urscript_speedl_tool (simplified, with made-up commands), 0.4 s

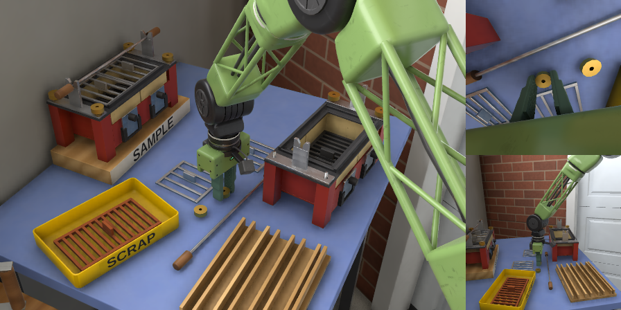R -12 794 905, 0 100 -1, -66 -1 -76, 24. Base. Camera 797, 1 60 80, 100 -1 0

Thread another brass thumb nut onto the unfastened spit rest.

speedl(in_tool([0.011, -0.006, -0.077, 0.00, 0.00, -0.43]), a=5)
rq_move(255)
set_base([0.000, 0.000, 0.000])
